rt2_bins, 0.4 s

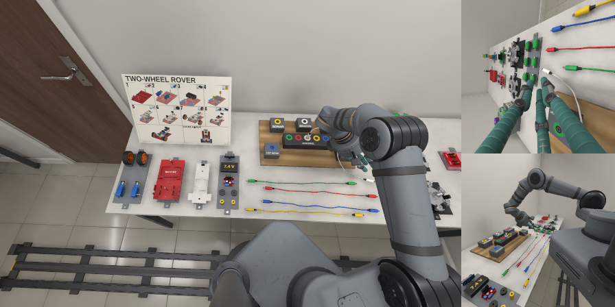R 583 78 84, 35 -69 -64, -92 -12 -37, 20. Base. Camera -17 216 781, 31 34 -89, 74 -68 0

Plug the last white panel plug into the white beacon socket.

0 128 108 106 128 128 136 215 128 128 128
